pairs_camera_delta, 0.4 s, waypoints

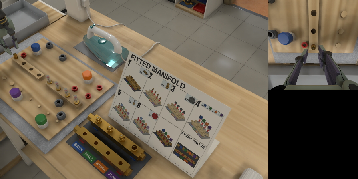R -581 -199 1350, 1 64 76, -64 59 -49, 33. Base. Camera 981, -1 -65 -76

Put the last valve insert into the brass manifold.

position x=+1 y=+20 z=+23 rotation rx=+0.0 ry=-0.1 rz=+0.0
